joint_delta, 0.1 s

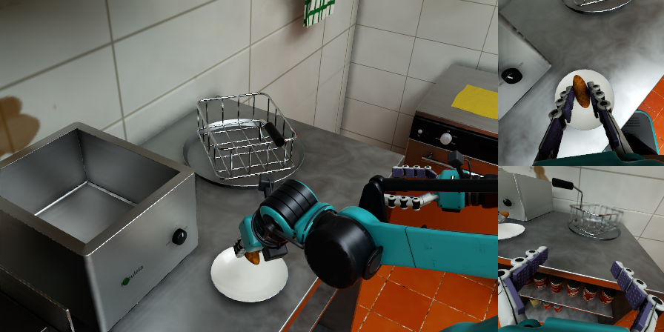R joints 4 19 161 73 58 104, 504 -8 81, 59 77 -25, 78 -63 -8, 116. L joints 32 -25 119 16 58 -29, 378 324 76, 57 8 -82, 13 -99 0, 28. Torso joints 75. Camera -285 485 739, 80 -19 -57, -21 -98 2

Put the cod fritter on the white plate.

L505494508499503496499
